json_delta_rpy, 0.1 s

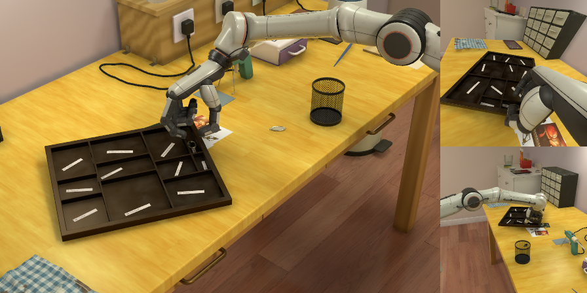R 857 -62 51, -13 38 -91, 92 40 4, 12, tips 24 43 155, 25 91 156, 9 62 105, -14 57 94, -30 56 84. Camera 444 1224 952, 21 -80 -57, -97 -25 -1

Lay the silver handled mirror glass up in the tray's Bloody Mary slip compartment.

{"arm": {"position": {"x": -2.5, "y": -0.4, "z": 14.5}}}
